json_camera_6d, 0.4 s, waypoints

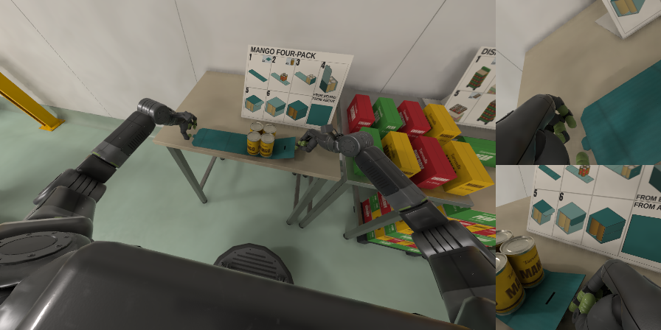R 203 -72 682, -59 42 69, 6 -82 56, 0, tips 21 44 80, 17 47 124, 6 44 74, -10 40 66, -22 39 60. L -250 -144 750, 10 58 81, -21 81 -55, 22, tips 17 -21 106, 17 -72 108, 7 -43 75, -10 -40 66, -21 -39 60. Base. Head 12 54. Camera 556, -1 -56 -83
{"right": {"position": [0.203, -0.072, 0.682], "rotation": [-0.803, -0.376, -0.462, 0.062, -0.824, 0.563], "gripper": 0.000, "thumb": [0.021, 0.044, 0.080], "index": [0.017, 0.047, 0.124], "middle": [0.006, 0.044, 0.074], "ring": [-0.010, 0.040, 0.066], "little": [-0.022, 0.039, 0.060]}, "left": {"position": [-0.250, -0.144, 0.750], "rotation": [0.972, 0.121, -0.201, -0.214, 0.808, -0.549], "gripper": 0.022, "thumb": [0.017, -0.021, 0.106], "index": [0.017, -0.072, 0.108], "middle": [0.007, -0.043, 0.075], "ring": [-0.010, -0.040, 0.066], "little": [-0.021, -0.039, 0.060]}, "base": [0.000, 0.000, 0.000], "head": [0.202, 0.936]}

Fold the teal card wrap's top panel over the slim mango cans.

{"right": {"position": [0.187, -0.081, 0.674], "rotation": [-0.593, -0.547, -0.591, 0.197, -0.810, 0.553], "gripper": 0.000, "thumb": [0.021, 0.044, 0.080], "index": [0.017, 0.049, 0.125], "middle": [0.006, 0.043, 0.074], "ring": [-0.010, 0.040, 0.066], "little": [-0.022, 0.039, 0.060]}, "left": {"position": [-0.250, -0.144, 0.750], "rotation": [0.972, 0.121, -0.201, -0.214, 0.808, -0.549], "gripper": 0.022, "thumb": [0.016, -0.021, 0.106], "index": [0.016, -0.072, 0.108], "middle": [0.007, -0.043, 0.075], "ring": [-0.010, -0.040, 0.066], "little": [-0.021, -0.039, 0.060]}, "base": [0.000, 0.000, 0.000], "head": [0.201, 0.936]}
